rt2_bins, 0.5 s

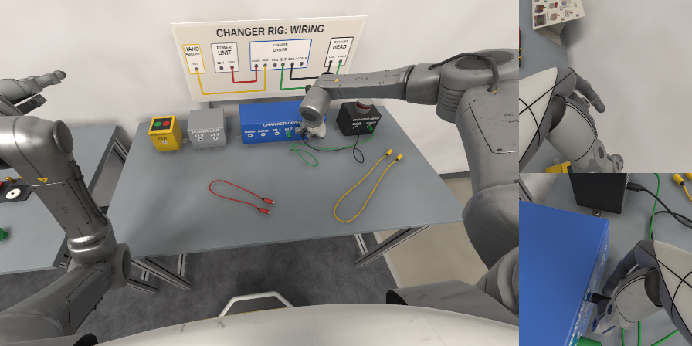R 734 -259 53, 46 37 -81, -4 -90 -43, 2, tips 18 38 121, 19 64 123, 7 49 67, -11 47 60. L 589 381 408, 94 -33 -8, -30 -91 28, 42, tips 12 -9 132, 16 -89 131, 7 -47 80, -10 -43 71. Base. Head -7 53. Camera 131 -9 626, 60 -7 -80, -12 -99 0

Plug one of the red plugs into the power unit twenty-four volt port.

0 91 95 172 109 123 138 230 127 124 129 127 134 129 128 127 133 128 125 134 132 68 85 146 156 66 211 130 117 123 129 140 125 128 128 128 128 128 128 128 128 128 128 128
